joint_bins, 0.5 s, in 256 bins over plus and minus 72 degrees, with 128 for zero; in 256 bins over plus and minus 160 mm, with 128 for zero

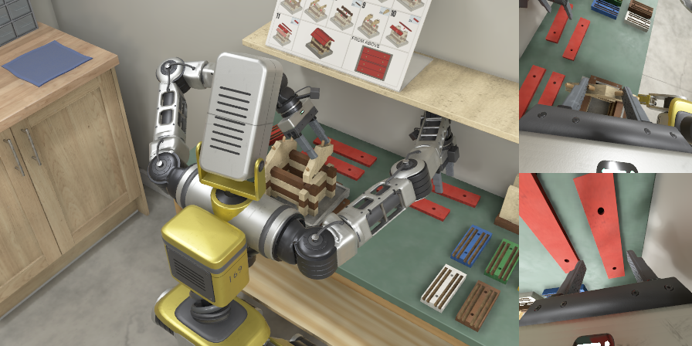R joints 99 17 -113 36 -83 89 -76, 622 -283 49, 2 -26 -97, 100 6 0, 75. L joints 117 39 -94 114 -59 54 -10, 373 -12 211, 8 -64 -76, -99 -12 0, 61. Torso joints 329. Base. Camera -650 -665 1198, 57 48 -66, 62 -79 -4

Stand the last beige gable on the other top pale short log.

128 128 128 128 128 128 128 173 124 126 130 128 131 130 118 118 128 128 128 128
